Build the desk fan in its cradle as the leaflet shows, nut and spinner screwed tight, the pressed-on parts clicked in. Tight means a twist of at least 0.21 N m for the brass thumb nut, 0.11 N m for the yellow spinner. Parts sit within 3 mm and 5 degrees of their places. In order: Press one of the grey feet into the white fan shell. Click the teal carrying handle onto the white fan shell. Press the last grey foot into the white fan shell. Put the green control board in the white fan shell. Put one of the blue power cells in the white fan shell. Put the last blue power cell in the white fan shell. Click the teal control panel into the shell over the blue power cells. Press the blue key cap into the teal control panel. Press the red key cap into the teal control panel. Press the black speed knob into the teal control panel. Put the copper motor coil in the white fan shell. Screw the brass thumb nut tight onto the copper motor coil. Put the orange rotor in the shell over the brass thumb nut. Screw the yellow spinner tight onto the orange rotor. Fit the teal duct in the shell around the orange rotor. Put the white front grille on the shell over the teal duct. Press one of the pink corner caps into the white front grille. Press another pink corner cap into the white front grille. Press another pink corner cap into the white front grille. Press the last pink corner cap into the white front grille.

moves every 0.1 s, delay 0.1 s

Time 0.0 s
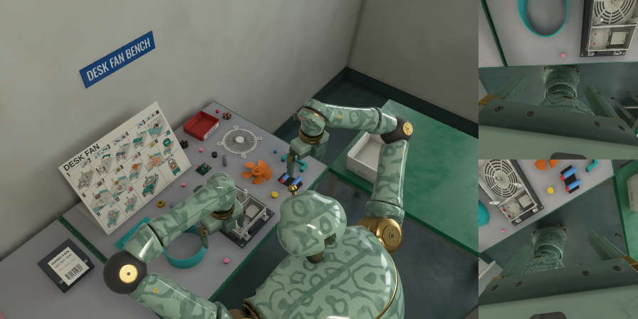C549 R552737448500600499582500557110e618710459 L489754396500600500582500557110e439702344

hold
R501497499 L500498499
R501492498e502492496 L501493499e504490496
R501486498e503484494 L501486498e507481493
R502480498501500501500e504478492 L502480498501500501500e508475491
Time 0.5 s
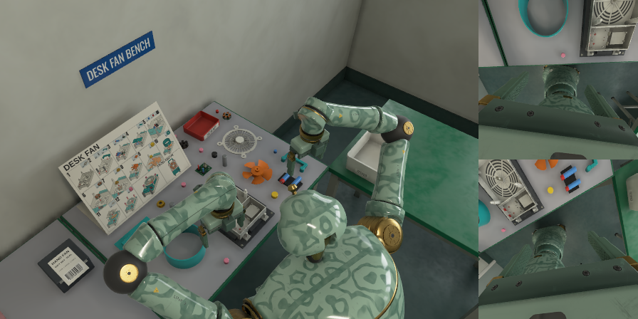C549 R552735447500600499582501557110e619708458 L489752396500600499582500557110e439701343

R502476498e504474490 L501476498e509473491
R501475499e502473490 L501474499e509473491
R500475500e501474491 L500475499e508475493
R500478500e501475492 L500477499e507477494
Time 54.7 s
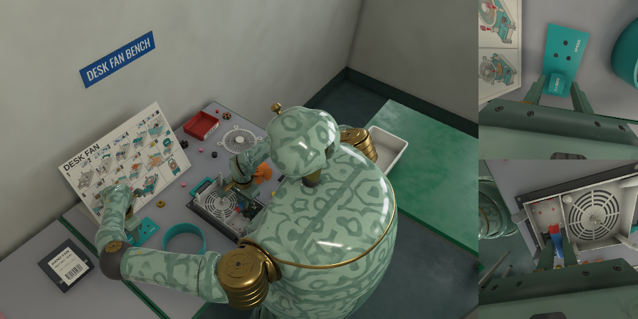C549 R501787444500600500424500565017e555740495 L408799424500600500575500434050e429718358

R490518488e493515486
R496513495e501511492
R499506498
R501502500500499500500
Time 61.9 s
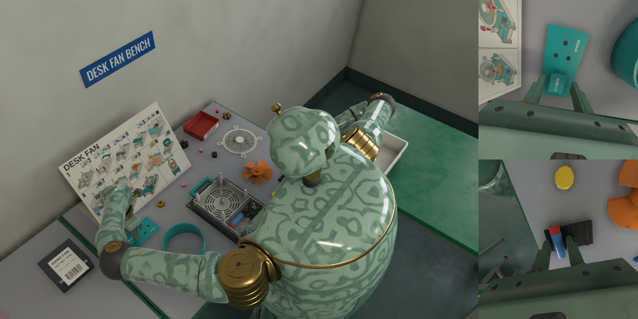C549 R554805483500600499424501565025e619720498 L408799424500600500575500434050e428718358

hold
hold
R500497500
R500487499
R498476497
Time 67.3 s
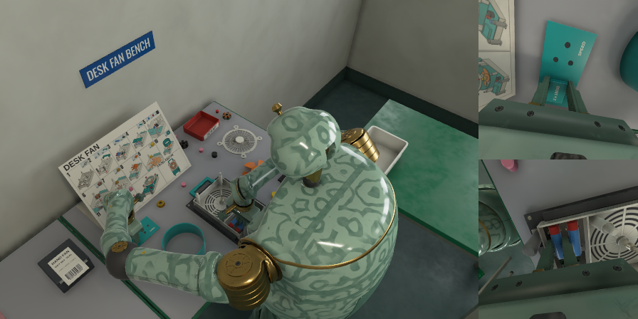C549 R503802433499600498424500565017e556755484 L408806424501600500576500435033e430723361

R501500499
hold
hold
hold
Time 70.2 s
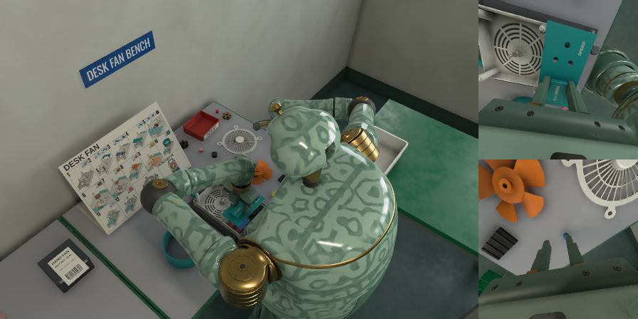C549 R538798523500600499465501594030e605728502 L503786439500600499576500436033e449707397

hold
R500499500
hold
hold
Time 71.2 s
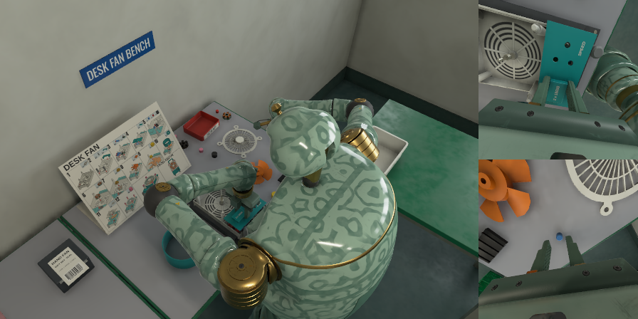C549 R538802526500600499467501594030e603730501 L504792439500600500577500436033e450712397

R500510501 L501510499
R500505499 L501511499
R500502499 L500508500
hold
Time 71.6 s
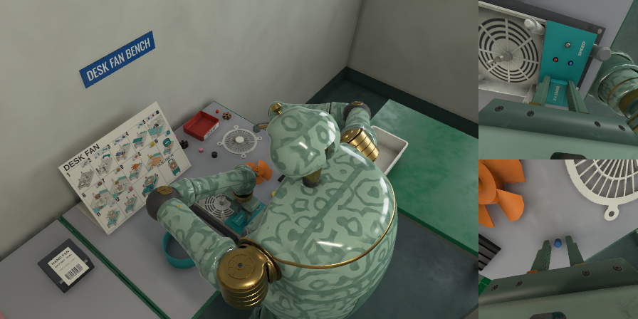C549 R537807526499600499467501594030e602732501 L504797439500600500577500436033e451715397

hold
R500500500500500500477
hold
hold
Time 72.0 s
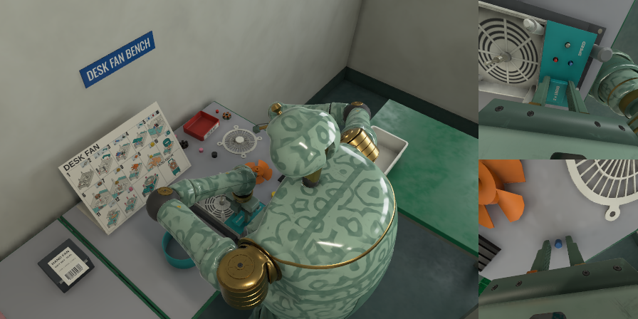C549 R537807526499600499467501594019e602732501 L504797439501600499577499436033e451716397

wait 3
L499505499
L500508499
L500511499
L500514499
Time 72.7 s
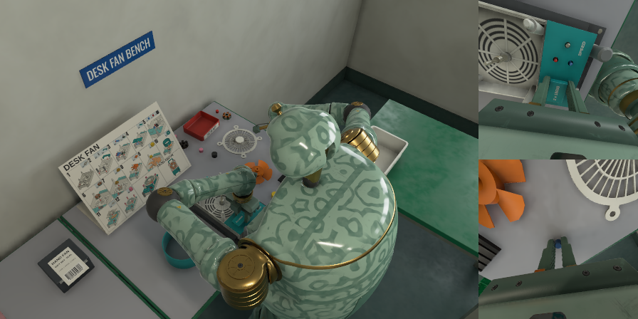C549 R537807526499600499467501594013e602732501 L504797439501600500577500436033e451716396

R500500501
hold
hold
L500507499
L500502499499500500510
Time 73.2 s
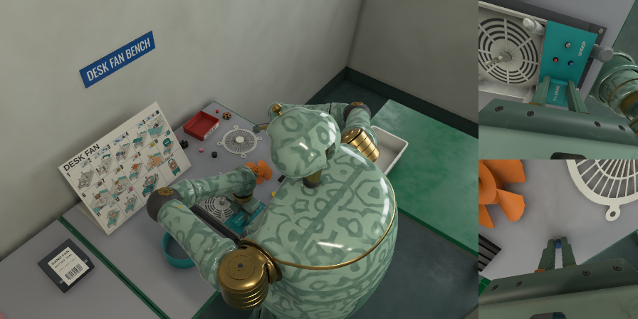C549 R537807526499600499467501594013e602733501 L504797439500600500577500436033e451716397

L500501499499500500507
R500497499 L501498499
R500488497500501500500 L501485499
R498479493500502500500 L497470499500499500500
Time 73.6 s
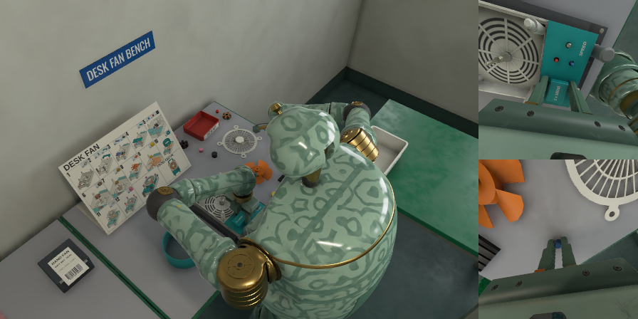C549 R537807526499600499467501594013e602732501 L504797439500600499577499436040e451716397

R494478481500507500500 L486462498500495500500
R490481469500512500500 L473463496500490500500
R487484459500515500500 L461475494500485500500
R485487453500517499500 L452489492500482500500
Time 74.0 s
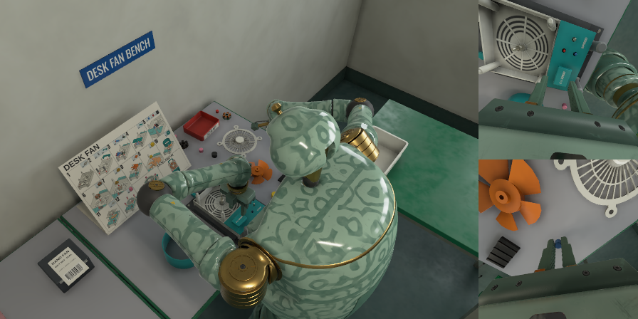C549 R534798517499600499479500598013e604729502 L496782438500600500583500444040e443702390

R484490451500518499500 L448498491500481500500
R484492451500518500500 L447503491500481500500
R484492450500518500500 L447505491500480500500
R484492450500518500500 L447505491500480500500
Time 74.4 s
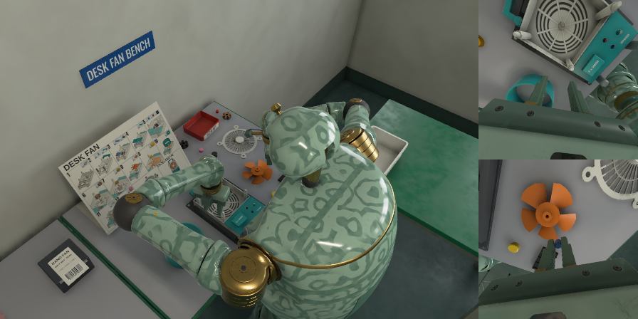C549 R527793496500600500505500600013e598731502 L473781434501600500595499470040e433701376

R484492451500518500500 L447505492500481501500
R484492451500519501500 L448505492499481501500
R485492451500519500500 L453504492499482501500
R485492451500519500500 L460503493500485500500
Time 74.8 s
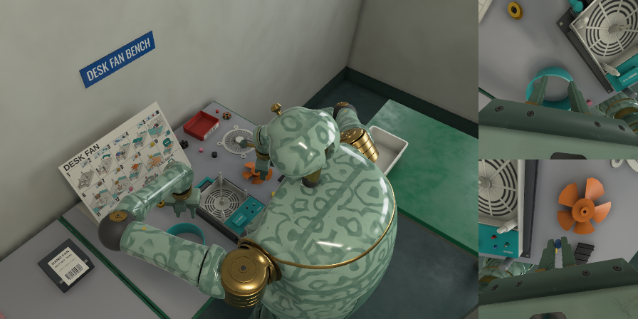C549 R521790474499600500532500595013e586736502 L451783431500600500600500499040e429702366

R484492451500518500500 L476501496500492500500
R485493452500518500500e456509492 L491500499500497501500
R487499457499516500500
R489505464499514501500
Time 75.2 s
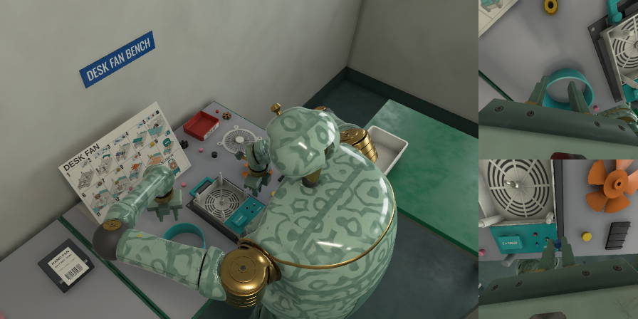C549 R515787456500600501553499585013e571739500 L442784430501600499600500510040e428702363

R493511477500509501500
R497514489500504500500
R500510496
hold
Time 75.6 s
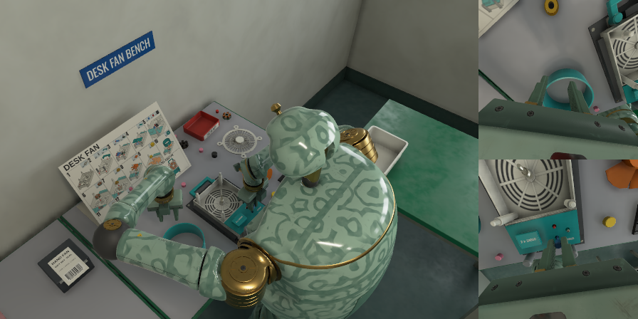C549 R512792445501600500564499577013e562744496 L442784430500600499600500510040e428702364

R500500500
hold
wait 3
R500500500500501501500
R499502500499501501500
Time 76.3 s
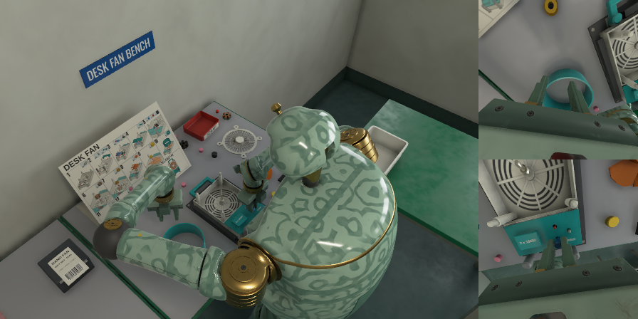C549 R512792445500600500564500577013e563744496 L442784430500600500600500510040e428702364

R500505499499500501500
R501507499
R500508499
R500509499
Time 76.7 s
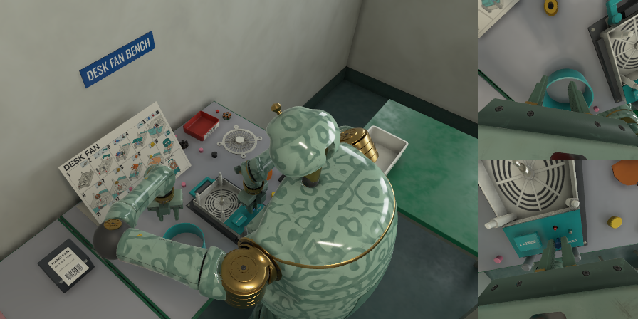C549 R511794445499600499565501576013e564745495 L442784430500600500600500510040e428702364

R501506500
hold
R500501500
hold
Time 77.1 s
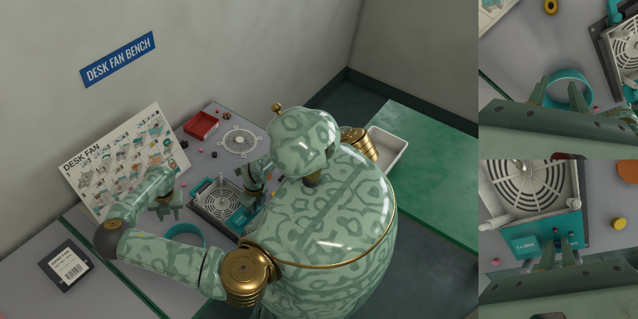C549 R511797445499600499565501576013e565747494 L442784430500600500600500510040e428702364

hold
R500500500500500500510
R500500500500500500505
hold
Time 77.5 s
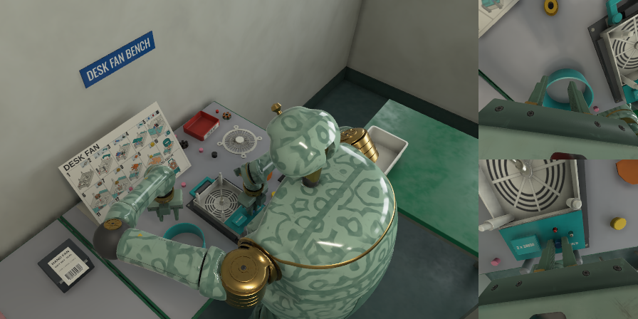C549 R511797445499600499565501576023e565747494 L442784430500600500600500510040e428702364

hold
R501496499
R500488500
R499485498
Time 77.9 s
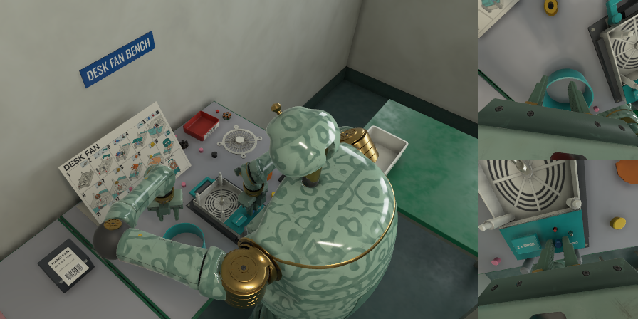C549 R511795445499600499565501576018e564745495 L442784430500600500600500510040e428702364

R495491493e489499498
R493500490
R496507494
R499510498
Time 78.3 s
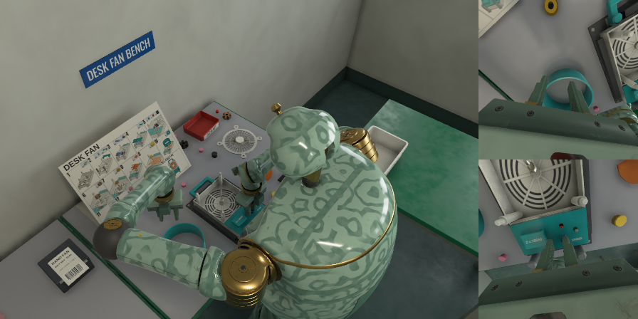C549 R509793442499600499565501576018e561745494 L442784430500600500600500510040e428702364

R501510500
R501513500
hold
R501513500
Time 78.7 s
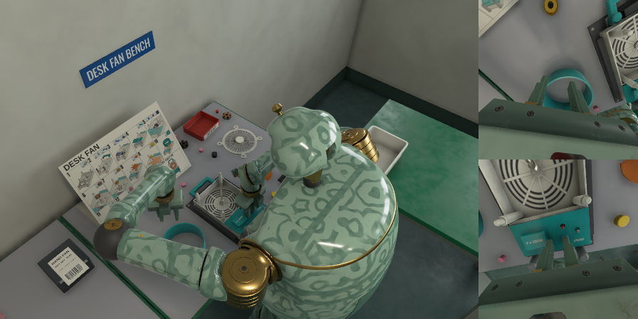C549 R509794442499600500565500576018e560746493 L443784429500600500600500510040e428702364

hold
hold
R501514500
R501515500
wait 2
R501502500499500500512
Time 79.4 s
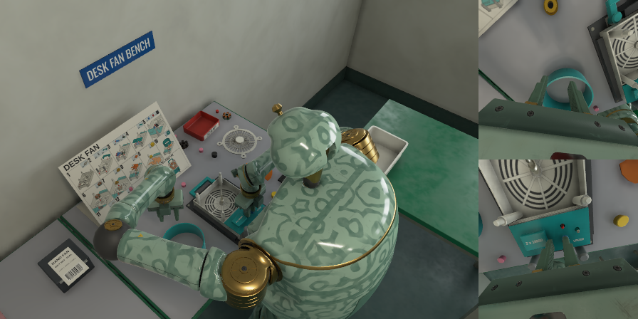C549 R509794442500600500565500576018e560746493 L443784429500600500600500510040e428702364

R501489500
R500474500 L500499500
R501468500
R501479499500500500500
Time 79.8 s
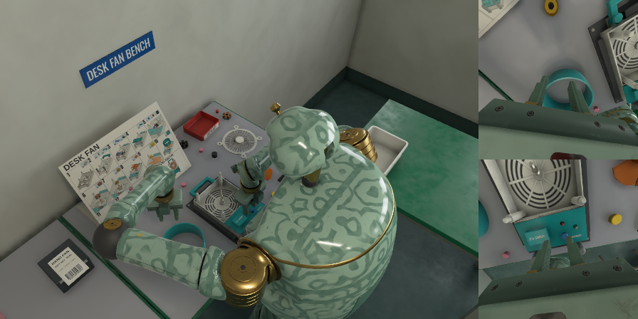C549 R509787442500600500565500576030e558742495 L442784430500600500600500510040e428702364

R500492500
Re500502498
hold
hold
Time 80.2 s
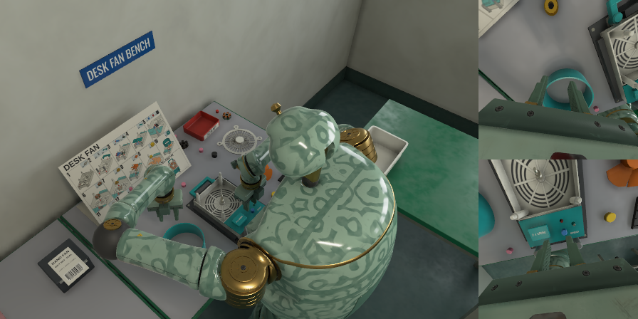C549 R509784442500600500565500576030e556738497 L442784430500600500600500510040e428702363

hold
B500497506
B500493517
B500488530
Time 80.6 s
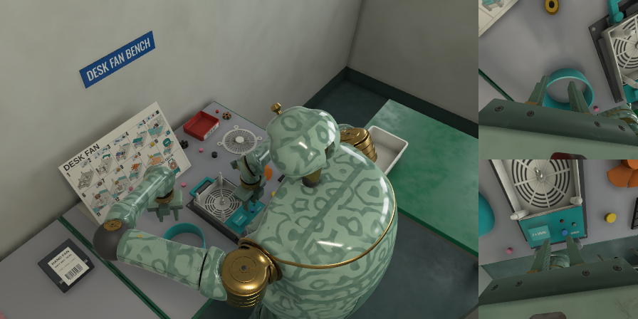C549 R509784442500600500564500577030e556739497 L442784429500600500599500511040e428702363

B500483541
B500478552
B500474561
B501472568
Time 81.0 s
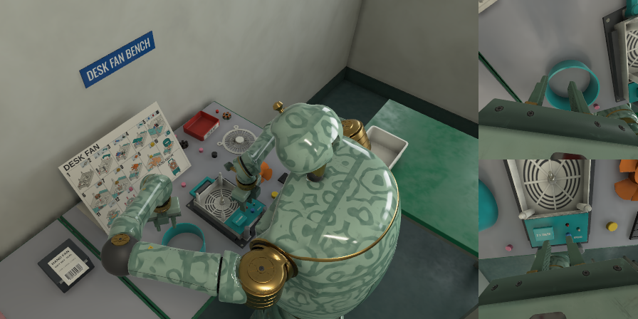C549 R505784441500600500553500585030e546739502 L441784420500600500597500524040e435702354

B501470573
B501468576
B501468577
B502468576
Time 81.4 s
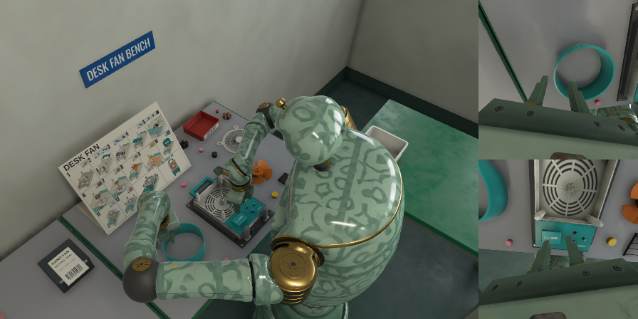C549 R500784440500600500533500594030e526739507 L442784404500600500589500545040e450702339

B502469575
B501471570
B500474562
B500478554
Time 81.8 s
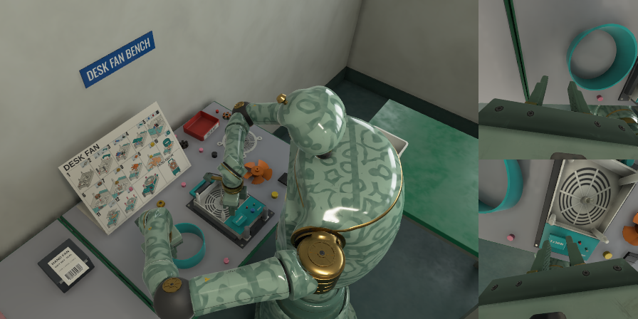C549 R494784437500600500512500599030e505739509 L445784390500600500578500563040e468702328

B500482544
B500486532
B500491520
B500497509
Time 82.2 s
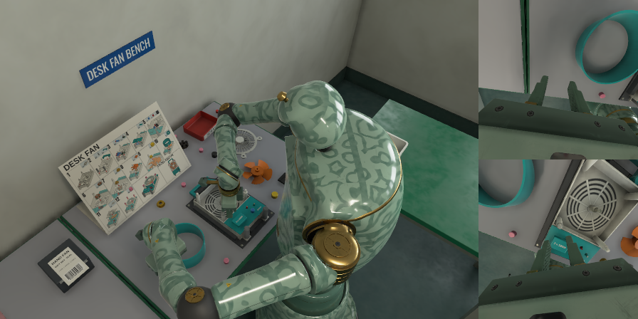C549 R492784435500600500500500600030e493739507 L449784383500600500569500572040e480702323

hold
hold
hold
hold
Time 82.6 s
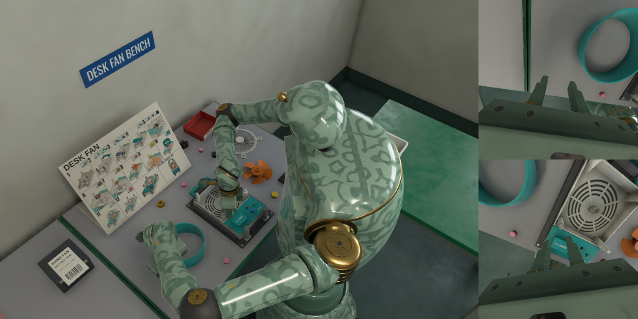C549 R492784435500600500499500600030e491739507 L449784382500600500569500573040e482702323

R500493510500501500500
R498488520500503500500
R497493534500505500500
R496501544500506500500e529495542
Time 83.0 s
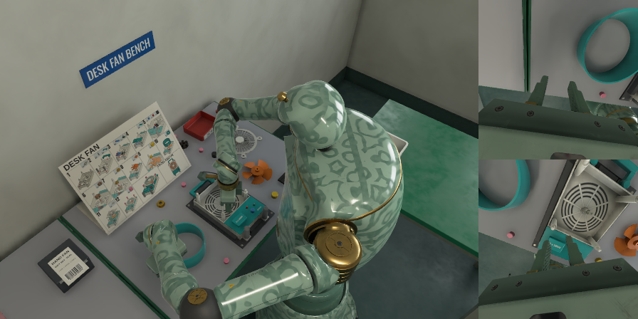C549 R491781441500600500502500600030e492736511 L449784382500600500569500573040e482702323

R496504550500507500500e538496545
R496505552500507500500
R496505552501507499500
R495505552501506500500
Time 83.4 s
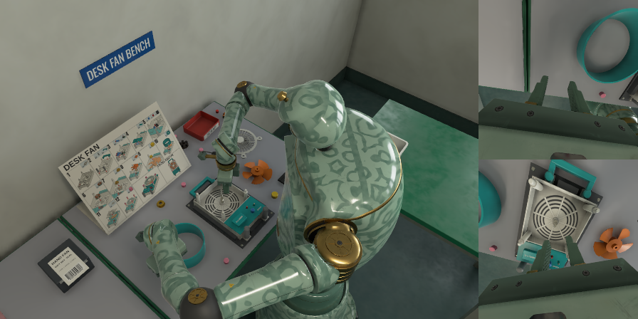C549 R489783463500600499512501599030e507733530 L449784382500600500569500573040e482702323

R495505552500507500500
R496505552500507500500
R496506551501507500500
R495506552501507500500
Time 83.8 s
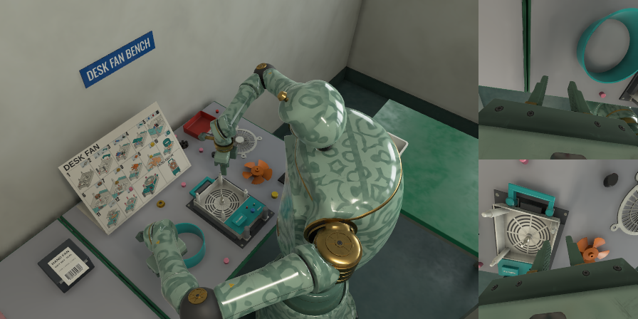C549 R486785485500600499522501598030e525723544 L449784382500600500569500573040e482702323

R495506552500507500500
R495506551500507500500
R496506552500507500500
R496506552500507500500
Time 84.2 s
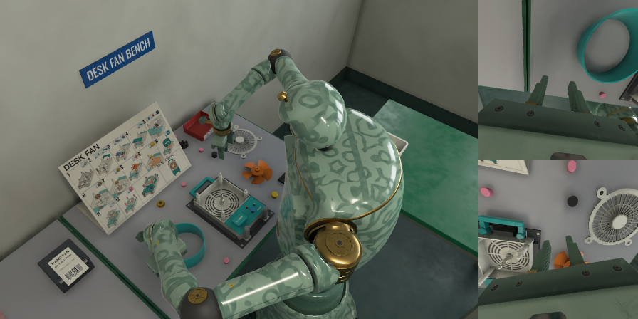C549 R484788510500600499533501594030e539710551 L449784382500600500569500573040e482702323

R496506551501507500500
R495506551501507500500
R495506551500507500500
R495506552500507500500
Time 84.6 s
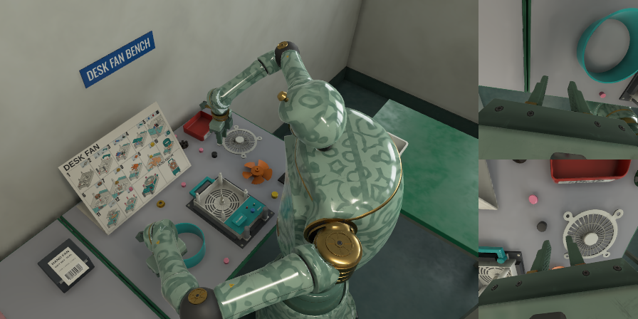C549 R481791530500600500542500591030e543706552 L449784382500600500569500573040e482702323

R496506552501507500500
R495506551501506500500
R495506551501506500500
R495506550501507500500
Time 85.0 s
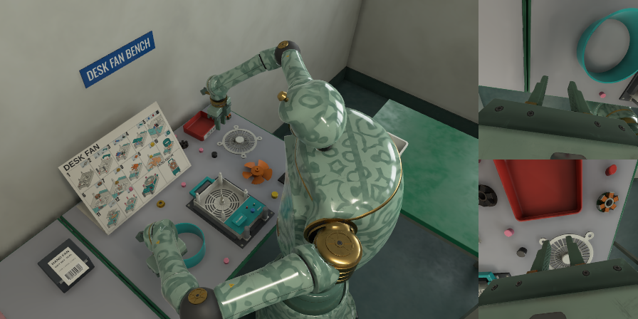C549 R479793552500600500551500586030e544705552 L449784382500600500569500573040e482702323

R495506551501507500500
R495507551500507500500
R495507550500507500500
R494508546501506500500
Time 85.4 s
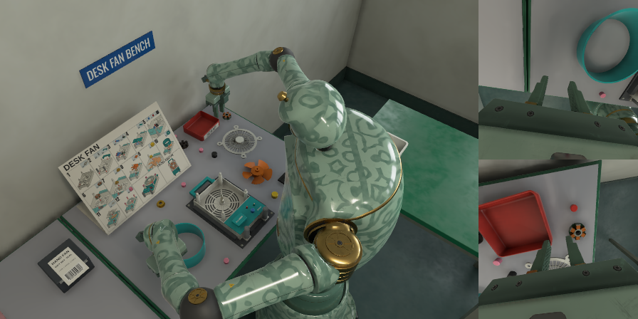C549 R477796575500600499560501580030e539711551 L449784382500600500569500573040e482702323

R495507535501504500500
R497506524501503500500
R499503512
hold
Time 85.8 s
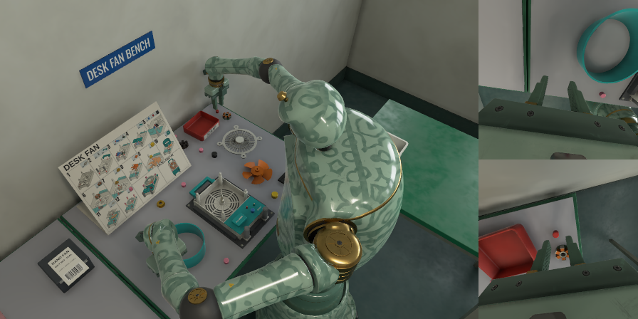C549 R475799589500600499565501576030e530720547 L449784382500600500569500573040e482702323

hold
hold
hold
R500499500
R500500500
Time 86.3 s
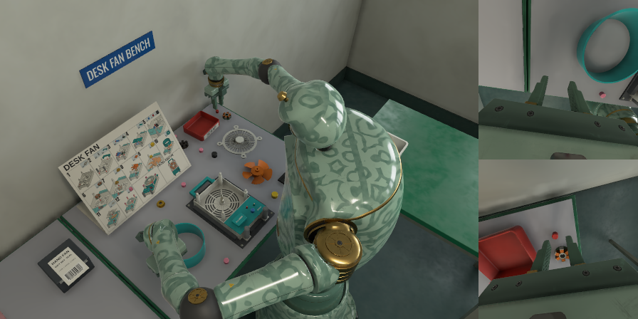C549 R475799589500600500564500576030e529721547 L449784382500600500569500573040e482702323

R497507498
R495513497500500501500
R495516498
R498515499
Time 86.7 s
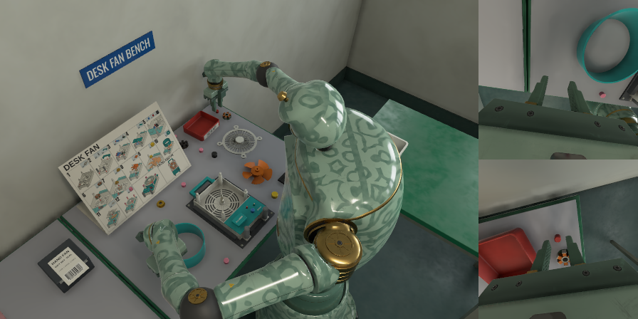C549 R474803588500600500564501576030e527723545 L449784382500600500569500573040e482702323

R499511499
R500505500
hold
R500500500
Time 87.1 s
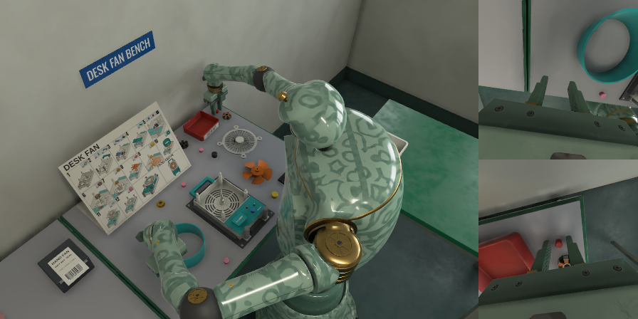C549 R473807588499600500565501576030e524726543 L449784382500600500569500573040e482702323

R501500500500500500476
hold
hold
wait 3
R500486499
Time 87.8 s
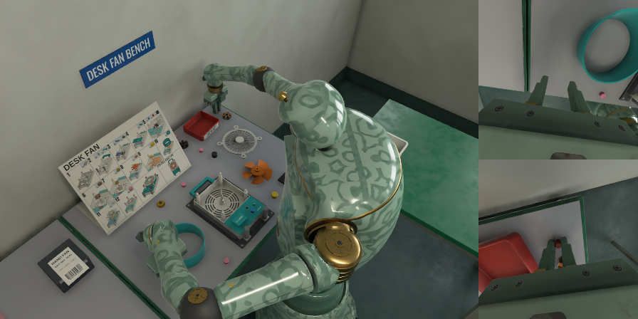C549 R473808588500600500565501576013e524726543 L449784382500600500569500573040e482702323

R500471499
R501458500
R501453500
R501454500500501499500
